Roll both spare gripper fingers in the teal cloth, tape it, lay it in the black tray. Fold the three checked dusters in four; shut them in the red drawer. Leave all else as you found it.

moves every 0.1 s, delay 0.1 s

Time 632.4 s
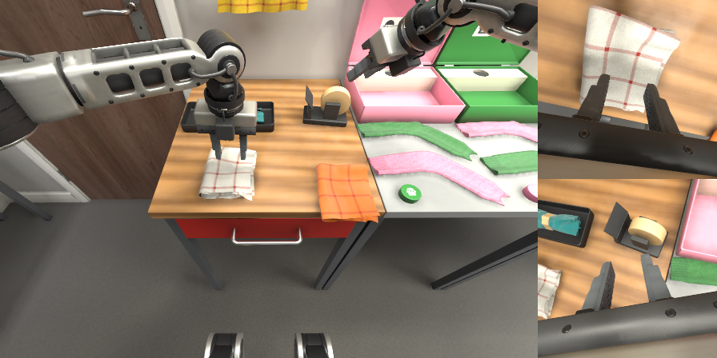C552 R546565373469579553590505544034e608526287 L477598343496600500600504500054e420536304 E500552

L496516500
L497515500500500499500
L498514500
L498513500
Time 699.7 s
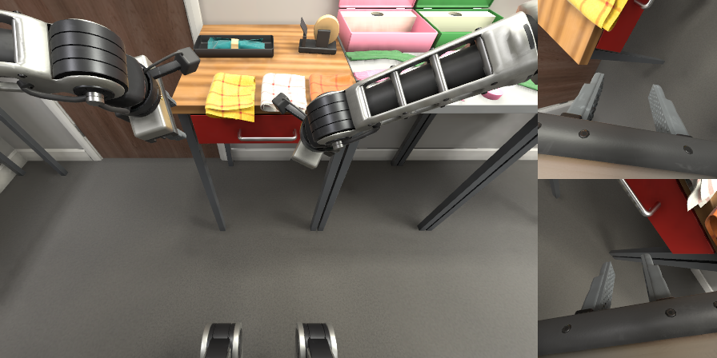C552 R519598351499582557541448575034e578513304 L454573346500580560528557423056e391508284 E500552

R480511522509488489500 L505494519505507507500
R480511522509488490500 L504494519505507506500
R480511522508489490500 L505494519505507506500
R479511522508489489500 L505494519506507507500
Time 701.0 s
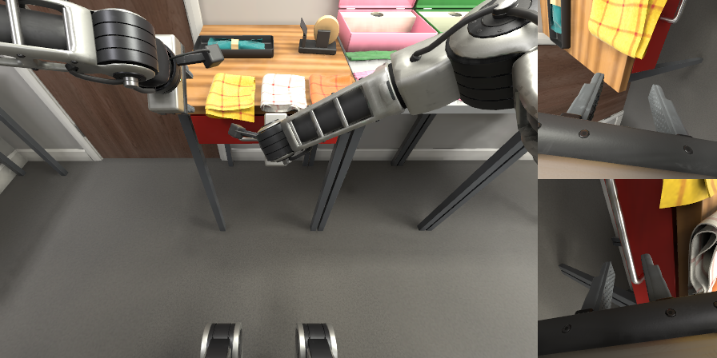C552 R503607369500567574499426567034e555524309 L458568361499571571501571429056e398507290 E500552

R500512512
R501511512 L500500500
R499510512
R499511511
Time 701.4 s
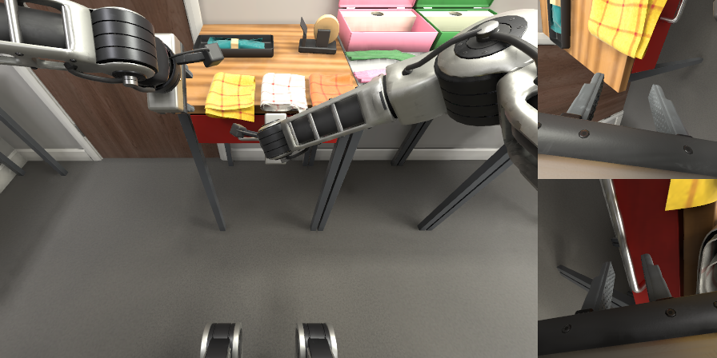C552 R503611373500567574499426567034e555530309 L458568361499571571501571429056e398506290 E500552

R500510511
R500510510500499501500
R500506507
hold
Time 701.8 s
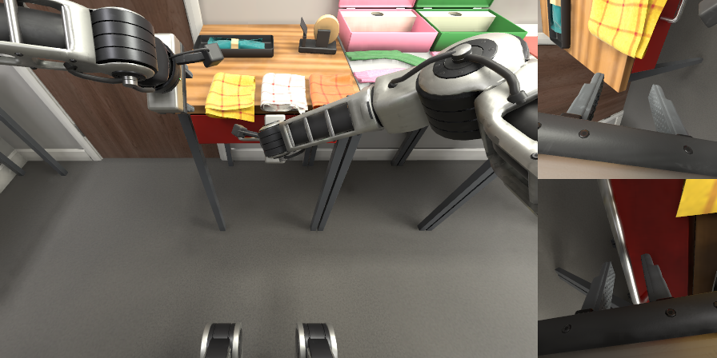C552 R502615378499567574500426567034e552535309 L458568361499571571501571429056e398506290 E500552

hold
hold
hold
R500500500500500500491
hold
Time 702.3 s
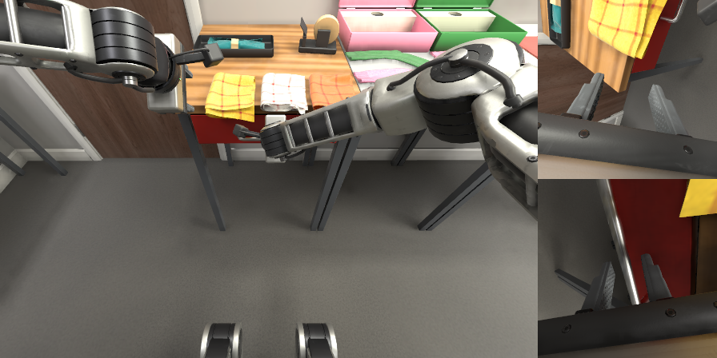C552 R502616379498567574499426567034e552535308 L458568361499571571501571429056e398506290 E500552

R500500500500500500492
hold
R500500500500500500492
hold
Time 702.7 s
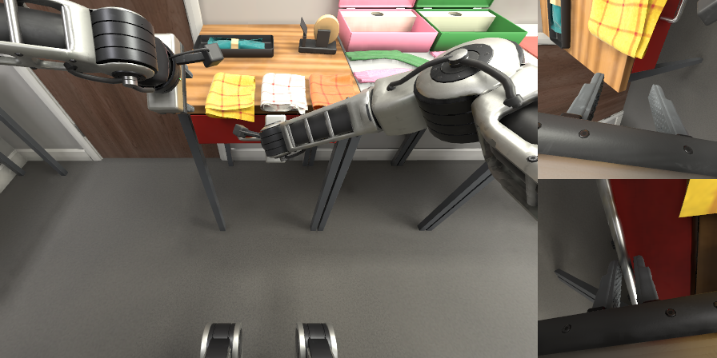C552 R502616379498567574499426567017e552535308 L458568361499571571501571429056e398506290 E500552

R500501499500500500495
hold
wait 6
R500501498
R500501496
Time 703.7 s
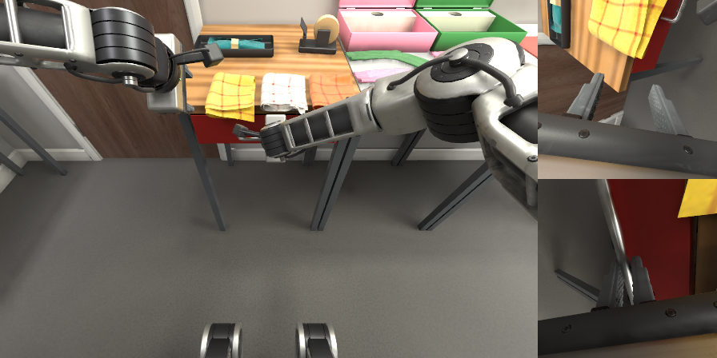C552 R502616379498567575499425567012e552535308 L458568361499571571501571429056e398506290 E500552

R500501494
R500501493
R500501493
R500501493
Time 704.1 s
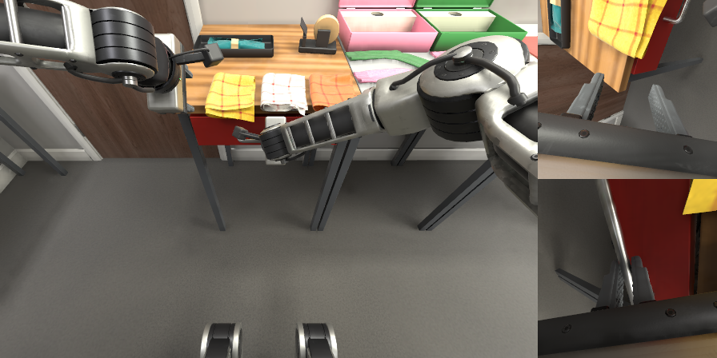C552 R502616377498567575499425567012e553535308 L458568361499571571501571429056e398506290 E500552

R500501493
R500501492
R500501489
R500501486
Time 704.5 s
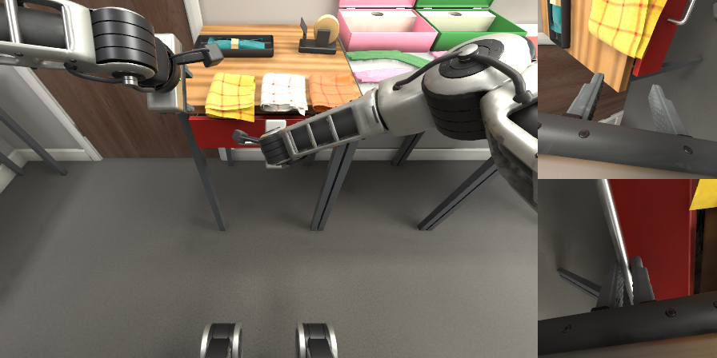C552 R502616374498566575499425566012e554534309 L458568361499571571501571429056e398506290 E500552

R500501484
R500501483
R500501482
R500501482
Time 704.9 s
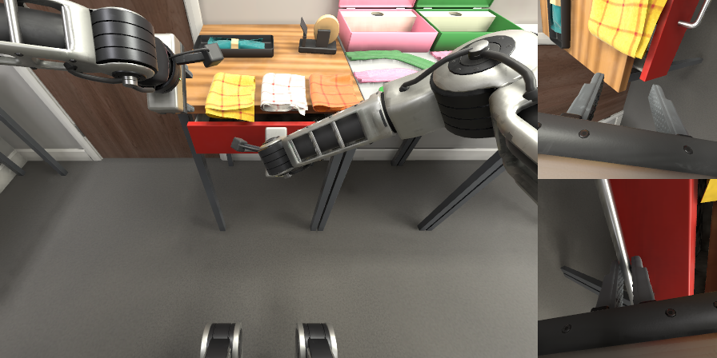C552 R502616367498566575499425566012e556534309 L458568361499571571501571429056e398506290 E500552

R500501482
R500501482
R500501482
R500501482
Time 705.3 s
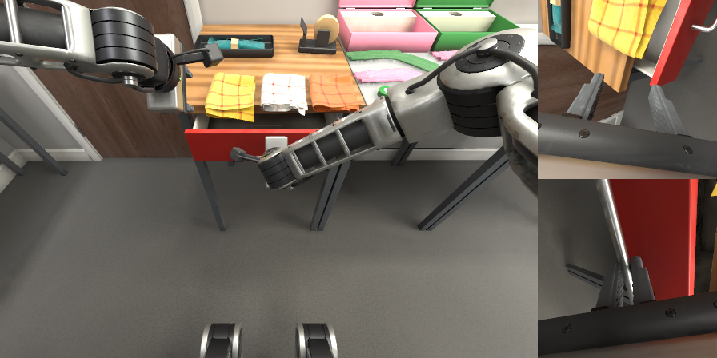C552 R502616360498566575499425566012e558533309 L458568361499571571501571429056e398506290 E500552

R500501482
R500501482
R500500482
R500500481
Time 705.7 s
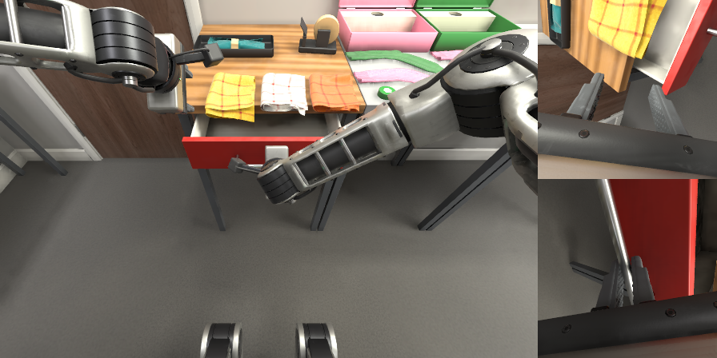C552 R503616351498566575499425566012e559533308 L458568361499571571501571429056e398506290 E500552

R500500482
R500500482
R500500482
R500500482
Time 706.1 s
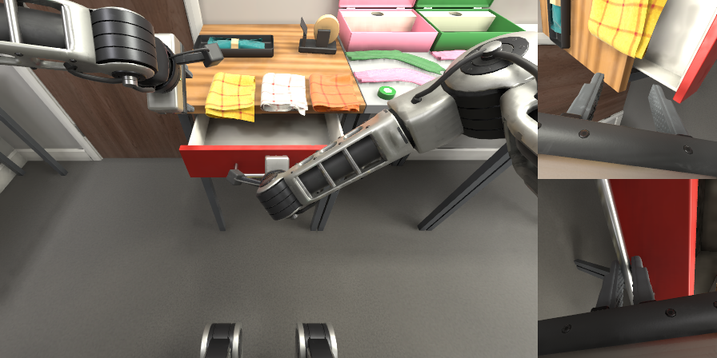C552 R503616345498566575499425566012e559534308 L458568361499571571501571429056e398506290 E500552

R500500482
R501500482
R501500486
R500500493
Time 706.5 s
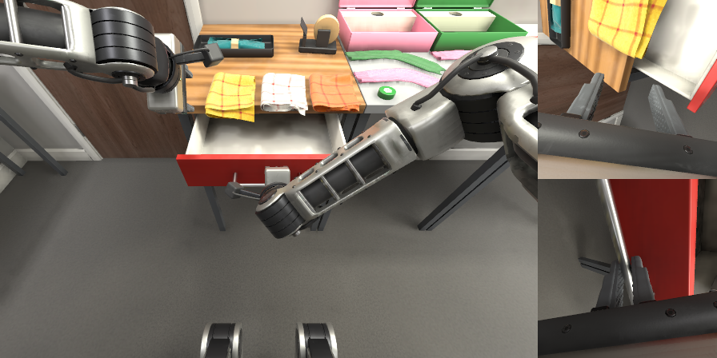C552 R503616337498566575499425566012e559535308 L458568361499571571501571429056e398506290 E500552

hold
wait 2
R501500497
R501500495
R500500494
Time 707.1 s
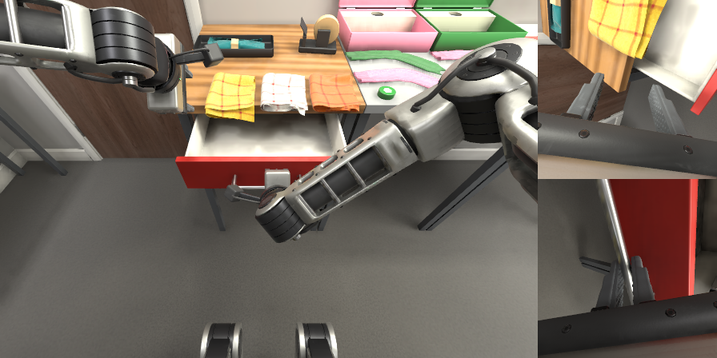C552 R503616336498566575499425566012e559535308 L458568361499571571501571429056e398506290 E500552

R500500494
R500500493
R500500493
R500500494
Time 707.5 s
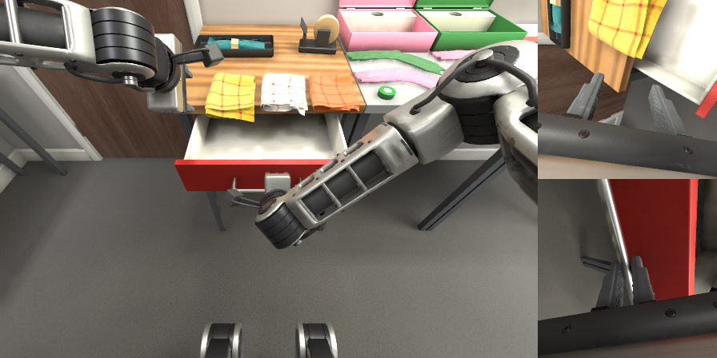C552 R503616333498566575499425566012e559536308 L458568361499571571501571429056e398506290 E500552

R500500494
R500500494
R500500493
R500500493
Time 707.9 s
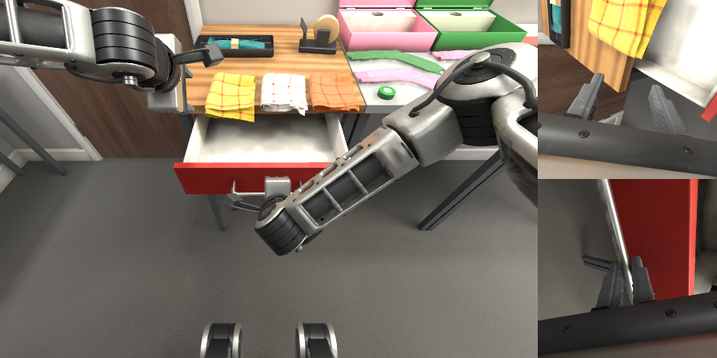C552 R503616331498566575499425566012e559536308 L458568361499571571501571429056e398506290 E500552

R500500493
R500500494
R500500494
R500500493
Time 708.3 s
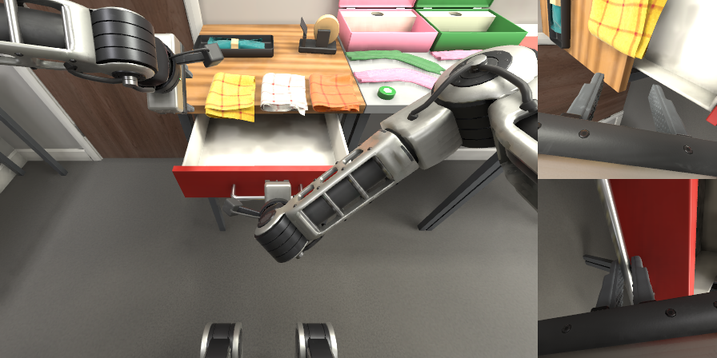C552 R503616329498566575499425566012e558537308 L458568361499571571501571429056e398506290 E500552

R500500493
R500500493
R500500494
R500500494
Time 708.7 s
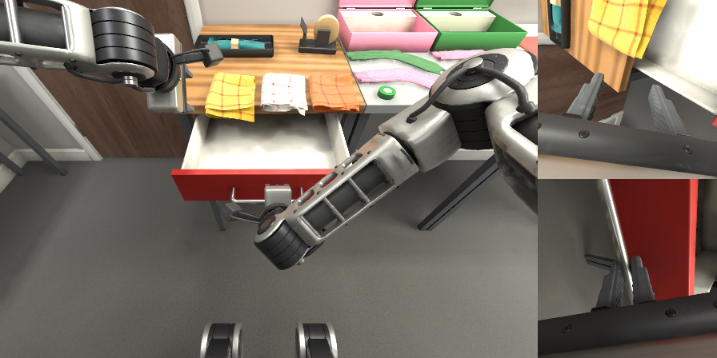C552 R503616326498566575499425566012e558538308 L458568361499571571501571429056e398506290 E500552

R500500493
R500500493
R500500494
R500500494
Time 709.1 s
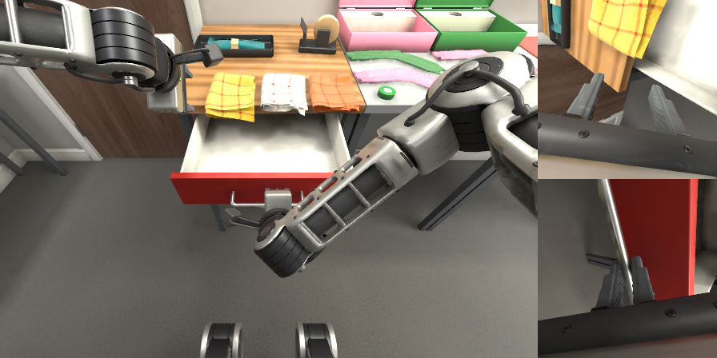C552 R503616324498566575499425566012e557538308 L458568361499571571501571429056e398506290 E500552

R500500493
R500500493
R500500493
R500500494e496499500
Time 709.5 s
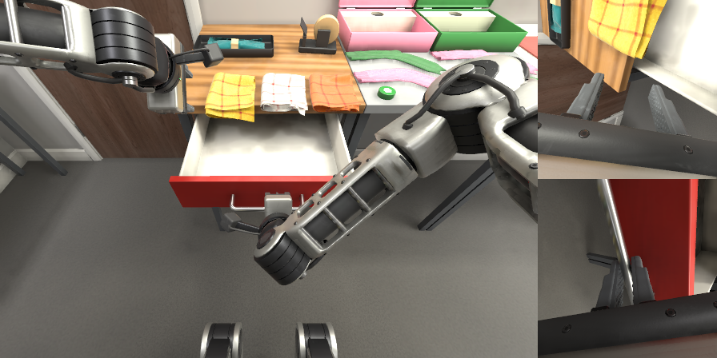C552 R503616321498566575499425566012e557539308 L458568361499571571501571429056e398506290 E500552

R500500494
R500500494
R500500493
R500500493
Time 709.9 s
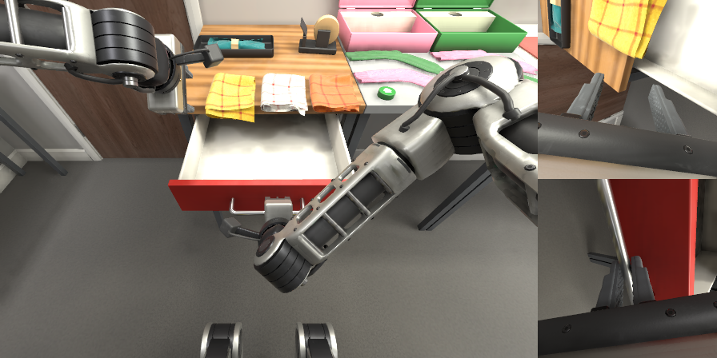C552 R503616319498566575499425566012e556539308 L458568361499571571501571429056e398506290 E500552

R500500493
R500500494
R500500494
R500500494
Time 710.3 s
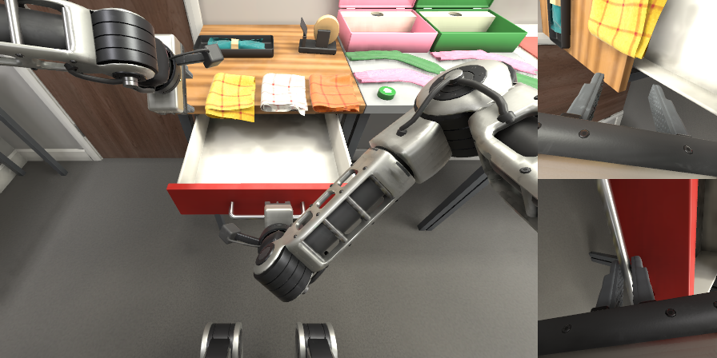C552 R503616316498566575499425566012e555540308 L458568361499571571501571429056e398506290 E500552

R500500493
R500500493
R500500493
R500499494
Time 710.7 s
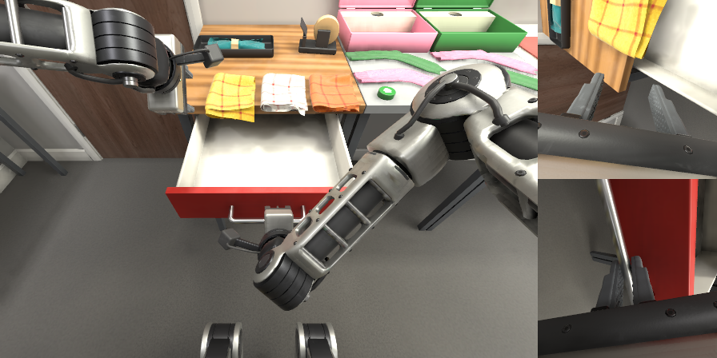C552 R503616314498566575499425566012e554542307 L458568361499571571501571429056e398506290 E500552

R500499494
R500499495
R500499496
hold
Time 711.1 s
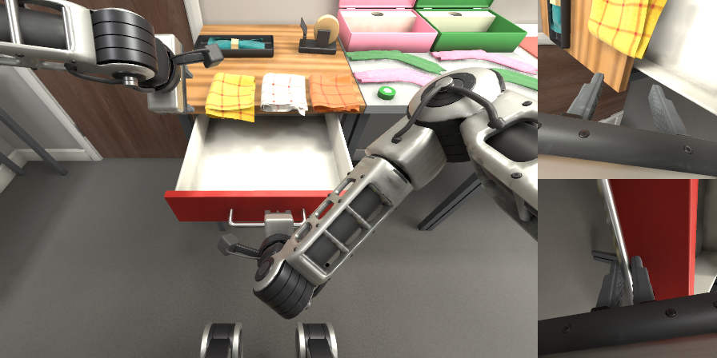C552 R503616312498567575499425567012e553542307 L458568361499571571501571429056e398506290 E500552

hold
R500499500500500500522
hold
hold
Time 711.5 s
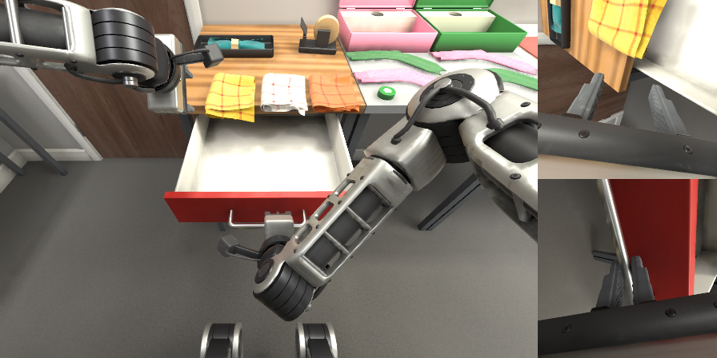C552 R503616311498567575499425567013e553542307 L458568361499571571501571429056e398506290 E500552

hold
hold
hold
R500496496
R500492491 L500500500500501500500
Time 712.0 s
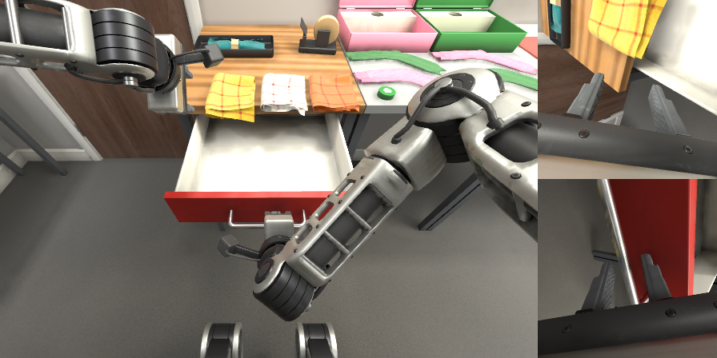C552 R503616311498567575499425567034e553542307 L458568361499571571501571429056e398506290 E500552

R500491489
R500492490
R500495494
hold
